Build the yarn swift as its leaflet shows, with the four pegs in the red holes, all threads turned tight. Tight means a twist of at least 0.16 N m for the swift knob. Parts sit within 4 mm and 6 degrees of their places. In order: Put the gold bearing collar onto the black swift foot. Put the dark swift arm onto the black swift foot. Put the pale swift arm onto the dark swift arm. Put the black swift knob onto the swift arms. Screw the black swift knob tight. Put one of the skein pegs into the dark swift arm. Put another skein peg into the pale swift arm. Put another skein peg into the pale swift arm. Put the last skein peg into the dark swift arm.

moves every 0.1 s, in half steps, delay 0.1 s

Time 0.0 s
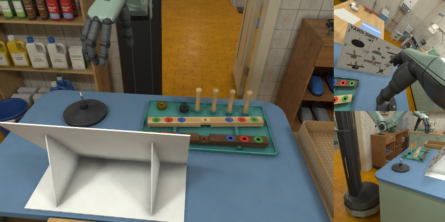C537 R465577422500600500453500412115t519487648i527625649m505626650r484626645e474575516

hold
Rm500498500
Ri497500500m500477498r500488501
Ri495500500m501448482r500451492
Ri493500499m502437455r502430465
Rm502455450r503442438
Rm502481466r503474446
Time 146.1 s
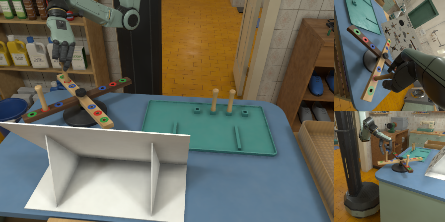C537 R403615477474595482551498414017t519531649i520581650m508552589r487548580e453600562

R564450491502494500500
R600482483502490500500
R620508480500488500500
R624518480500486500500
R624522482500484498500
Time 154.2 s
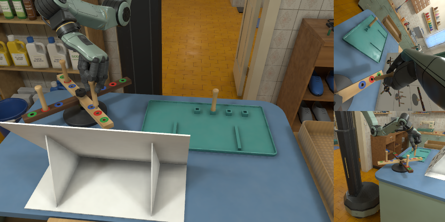C537 R443610426491595470594498467003t519541648i521570650m508554576r487552567e449583523

R504524498
R504524498
R502518498
R500514500
R500512500
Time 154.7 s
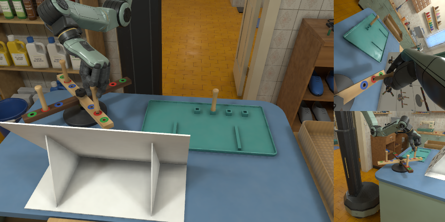C537 R443615426491595470594498467003t519541648i521570650m508554576r487552567e450584524

hold
R500502500
hold
hold
R500504502
R500508500
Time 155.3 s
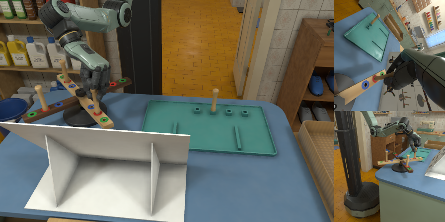C537 R443616426491595470594498467003t519541648i521570650m508554576r487552567e450584525

R500510500
R500508500
R500506500
hold
hold
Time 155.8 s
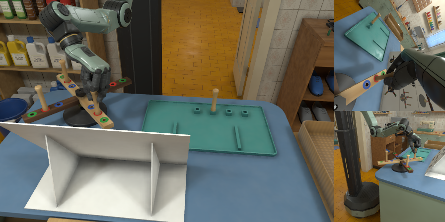C537 R443618426491595470594498467003t519541648i521570650m508554576r487552567e450584525

hold
Rt501505499i501495499
Rt501500500i500499500
Rt500499500i500501500
hold
Rt500499500i500501500
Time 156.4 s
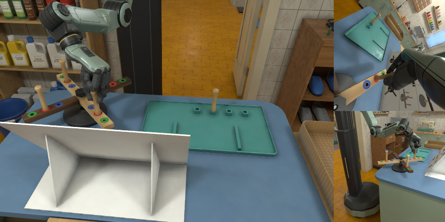C537 R443618426491595470594498467005t520539649i521572651m508554576r487552567e450584525

Ri500501500
Rt500495500i499505500m500500501r500500501
Rt500492500i499509499m500500502r500498505
Rm500499508r500499506
Rt500497500m500499505r500499506
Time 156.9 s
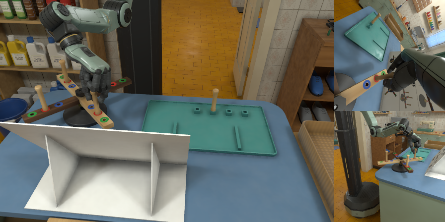C537 R443619426491595470594498467016t519532649i520580650m508553579r487551572e450584525

R500498500m499499508r500499506
Rm499500506r500498505
Rm500500506r500498504
hold
R502488502m500500502
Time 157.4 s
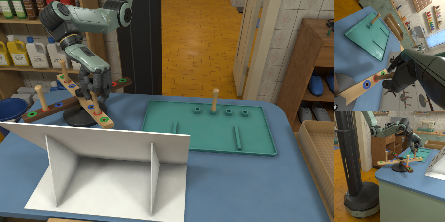C537 R443618426491595470594498467017t519531649i520582650m508552588r487548579e450584525

R502468502
R506448502
R516434504
R546446511500498500500
R584480521502494500500
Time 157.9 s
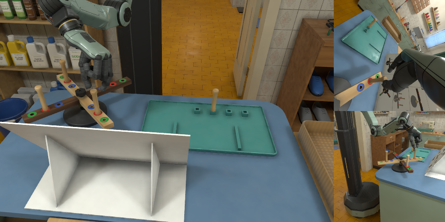C537 R448605427491595470595498467017t519531649i520582650m508552589r487548579e451584524

R608508528502492500500
R614522528500492500500
R612526528500492500500
R610524530500492498500
R608522530500490498500
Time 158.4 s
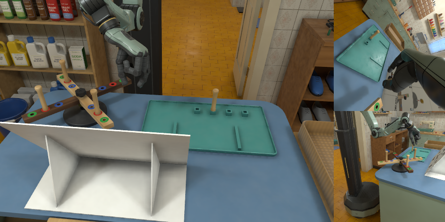C537 R476609434493595470597499474017t519531649i520582650m508552589r487548579e462590530

R610518530500490500500
R612514530500490500500
R612510530500490500500
R612506530500490500500
R612502530500490498500
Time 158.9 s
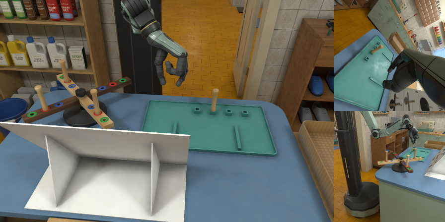C537 R507613442494595469599500483017t519531649i520582650m508552589r487548579e474594537

R612502530500490498500
R612502528500492500500
R604504527500494500500
R592510523500494498500
R566520517
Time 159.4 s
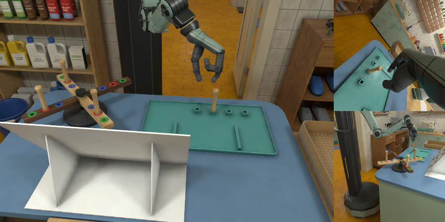C537 R540615450496595469600501491017t519531649i520582650m508552589r487548579e487595540

R536526511500498498500
R514524504500498498500
hold
R500502500
hold
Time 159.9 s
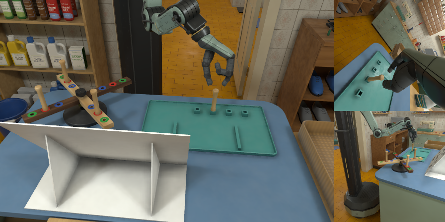C537 R545619452497595469600500492017t519531649i520582650m508552589r487548579e488595542

hold
R500520500
R500540500
R498552500
R498554500
R500544500
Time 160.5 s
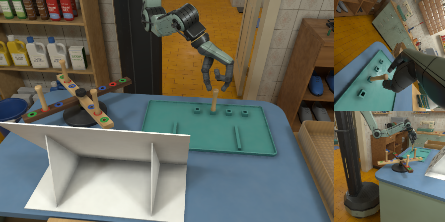C537 R545627452498595469600500492017t519531649i520582650m508552589r487548579e487596544

R500528500
R500514502
hold
hold
hold
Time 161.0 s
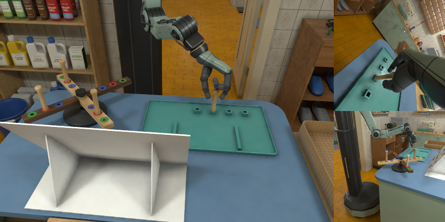C537 R545634452498595469600500492017t519531649i520582650m508552589r487548579e486597546

Rt500503500i500498500
Rt500507500i500495500
Rt500510500i501492500
Rt500510500i501490500
Rt500504500i500496500
hold
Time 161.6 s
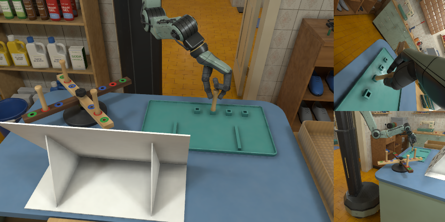C537 R545634452498595469600500492004t520541649i521574650m508552590r487548579e486597546

Rt500503499i500497499m500500499
Rt501507498i501493498m500500497r500501497
Rt501510497i502490497m500500496r500500496
Rm500500496
R500496500t501510497i502490497m500500496r500500497
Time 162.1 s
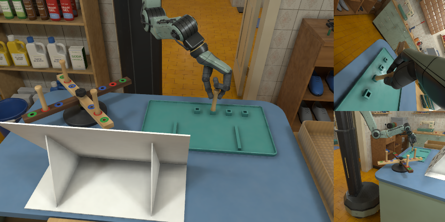C537 R545634452498595469600500492001t520542648i521572650m508552587r487549577e486597546

R500486500m500500496r500500497
R498472500m500500496r500500497
R488458502500504500500m500500496r500501497
R470450506500508500500m500500496r500501497
R434454513500514500500
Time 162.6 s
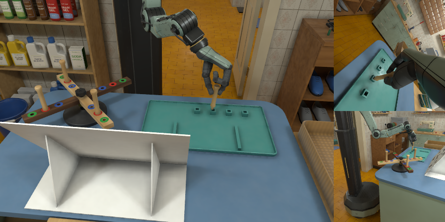C537 R543627452497595469599500490001t520542648i522572650m508553580r487549571e486597545

R402464519500518500500m500501497r500501497
R386474522500524500500
R378480524502528500500
R378482524502530500500r500502499
R378482522500532502500
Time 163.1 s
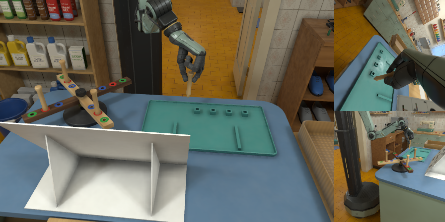C537 R518618458493595470596498472002t520542648i522572650m508554576r487550568e478601555

R378480524500534502500
R378476524502534502500
R378474522502532502500
R378472522502532502500
R380470522500530502500
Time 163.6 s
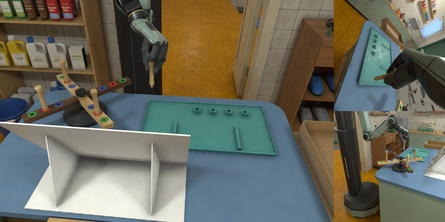C537 R483612464485595473583497444002t520542648i522572650m508554576r487552567e472603565

R382472522500528502500
R390480522502524502500
R404492519502518502500
R436512511500512502500
R468526506500508502500
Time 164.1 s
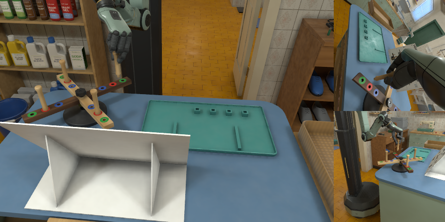C537 R453606471480595477568497426001t519542648i522572650m508554576r487552567e467603566

R490520502
hold
hold
R498500500
Rt503510497i501491497m500500499
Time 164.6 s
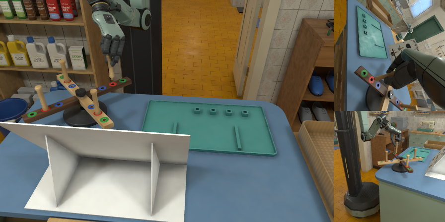C537 R448609472478595478565497424001t519542648i522572650m508554576r487552567e467603568

hold
R500506500
R500520498
R500524498
R500520500
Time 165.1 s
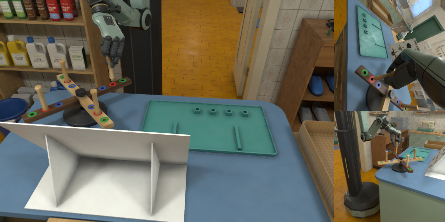C537 R448612472478595478565498424001t521543648i522572650m508554575r487552567e468603570

R500516502
R500514502
R500510500
hold
hold
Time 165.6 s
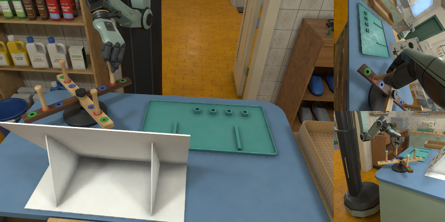C537 R448616472478595478565497424001t521543648i522572650m508554575r487552567e469604571

hold
R502504500
R502508500
R500510500
R500510500
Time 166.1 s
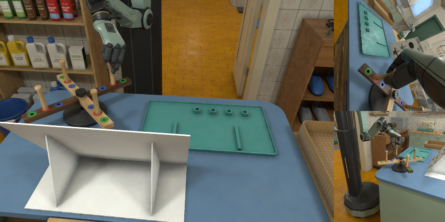C537 R448617472478595478565497424001t521543648i522572650m508554575r487552567e469604572

R500506500t501509497i501490497
R500502500
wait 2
Rt500505499i500495499
Rt501500500i501500500
Rt500499500i500501500
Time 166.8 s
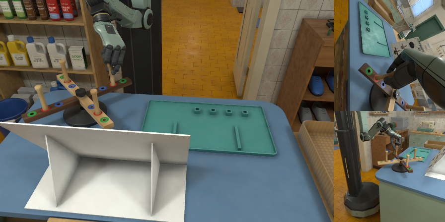C537 R448618472478595478565497424002t520542648i521572650m508554575r487552567e469604573

R500498500
Rt500499500i500501500
R500500500t500499500i500501500
Rt500495500i499505500m500500501r500500501
Rt500490500i499509500m500500502r500498505
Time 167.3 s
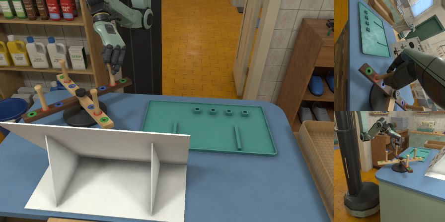C537 R448618472478595478565497424005t520540648i522575650m508554575r487552567e469604572

Rt499487500i498511500m500499508r500499506
Rt500487500i499512500m500500507r500499506
Rt500491500m500500507r500499506
Ri500504500m500500507r500498505
Rr500498504
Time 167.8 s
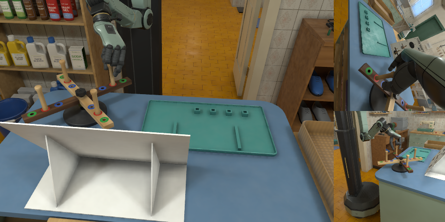C537 R448618472478595478565497424029t520523648i520590650m508553585r487550576e469604572

Rt500499500
hold
Rm500500501
R500488500
R500468500
R502448498500502500500
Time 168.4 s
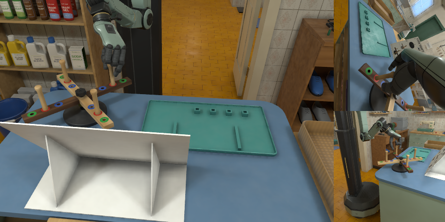C537 R448617472478595478565497424031t520522648i520591650m508553590r487548579e469604572

R506428494500506496500
R524434476500514488500
R553460449498524480500
R571484435494532476500
R573494435490536474500
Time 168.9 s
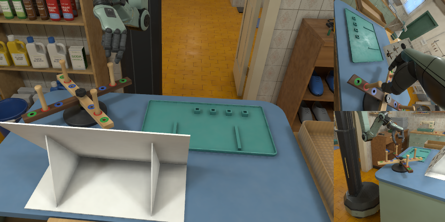C537 R457602464485597480553490415031t520522648i520591650m508553590r487548579e467602562

R571492439488538474500
R569488441484536474500
R567488443482534478500
R563496447484530482500
R551506459488522486500
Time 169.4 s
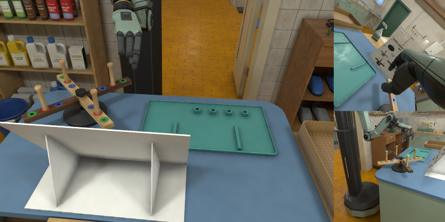C537 R476599447499596471517472406031t520522648i520591650m508553590r487548579e472602561

R530522476490514490500
R512524490
R502514498496502498500
hold
hold
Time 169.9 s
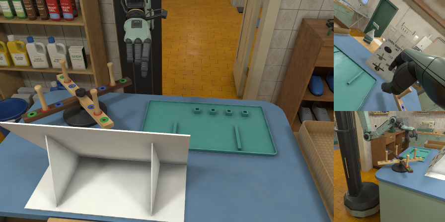C537 R482603442502594466506466406031t520522648i520591650m508553590r487548579e473603563

hold
hold
hold
hold
hold
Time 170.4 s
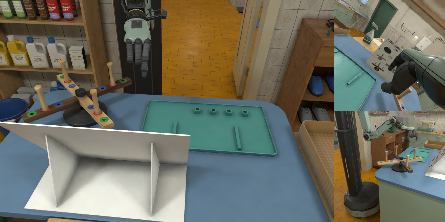C537 R482603442502594466506466406031t520522648i520591650m508553590r487548579e473603564

hold
hold
hold
hold
hold
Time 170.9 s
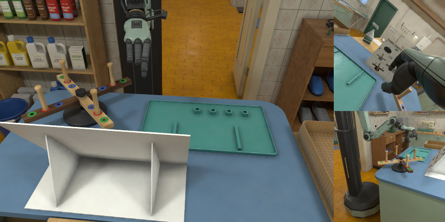C537 R482603442502594466506466406031t520522648i520591650m508553590r487548579e473603564

done
